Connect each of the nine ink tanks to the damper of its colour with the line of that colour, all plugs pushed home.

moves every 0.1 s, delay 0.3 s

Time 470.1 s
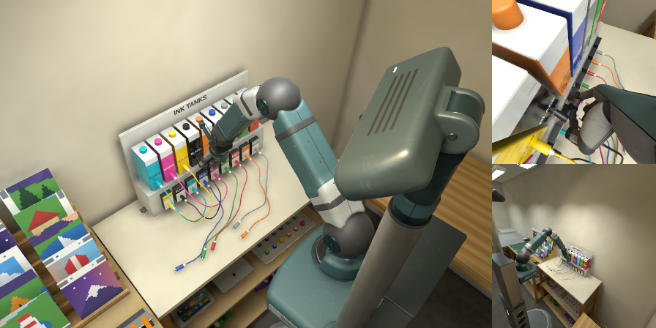C547 R462761490430572494560562551000t517540605i523548605m506544566e517639431

R497497503i500493495
R496499504t503510494i501492494m500500501
R495499505i501491494
R494499507t503511494
R492499509i502490494
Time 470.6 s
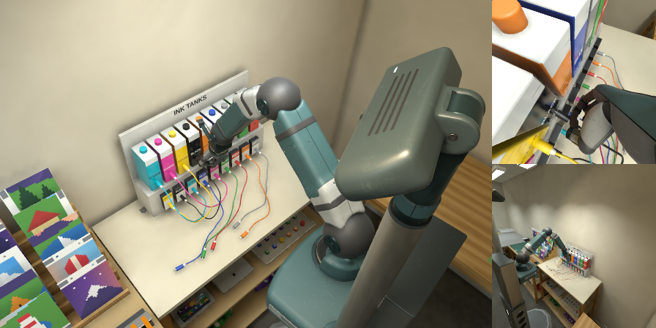C547 R461760490431572494560562551000t516540606i520549607m506545565e517638430

R490499511t504512493i502490493
R489498512t504513493i502489493m500500499
R488497514i503489492
R487497514t504514492i503488492
R487498514t504513492m500501498
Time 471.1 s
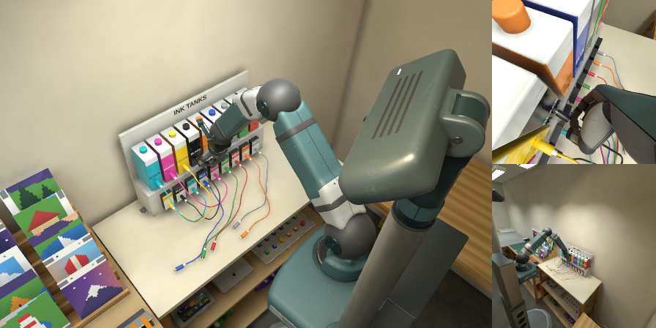C547 R461760491431572493560562550000t516540605i519550607m506544565e516640431

Rt503508495i502492495m500501497
Rt503506497i501494497
Rt504512494i502489494m500500499
R489501511t504515492i503487492
R492503506m500500501
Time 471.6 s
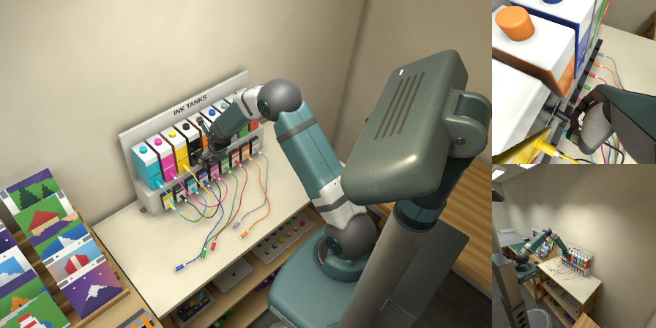C547 R461759492431572494560562551000t516540605i520550606m506545563e516640431

R496506500
R498507497500499500500
R499507496
hold
hold
hold
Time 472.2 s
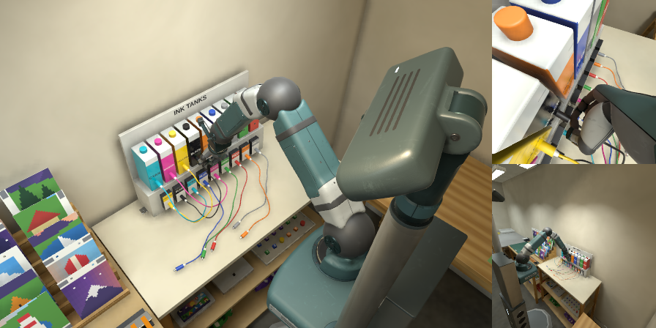C547 R461759492430571495559562551000t516540605i520550606m506545562e516639431

Rt504514493i503489493m500500501
Rt503507496i501496496m500499504
Rt502497500i499507500m500497506
Rt502491502i498512502m500499510
hold
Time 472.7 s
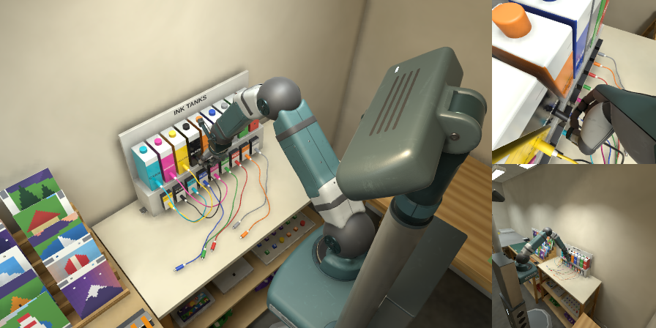C547 R461760491430571494559562552000t516540605i520550606m506545562e516639431

Rt501490504i499509502
Ri499503501m500500502
Rt500499501i500501500
R501499500t500501500m500500501
hold
